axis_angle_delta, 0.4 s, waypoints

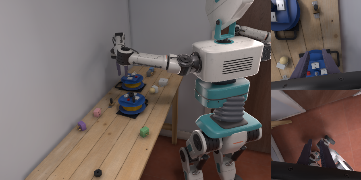R 329 -259 160, 0 0 -100, -87 -50 0, 25. L 463 495 163, 1 0 -100, 59 81 0, 41. Base. Camera -960 733 794, 86 -19 -47, -25 -97 -7

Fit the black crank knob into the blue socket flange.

right position: 0.0 0.0 0.0
left position: -9.6 9.8 -2.5; rotation: 0.02 0.99 -0.16 0.5; gripper: 3.8
base: 0.0 0.0 0.0
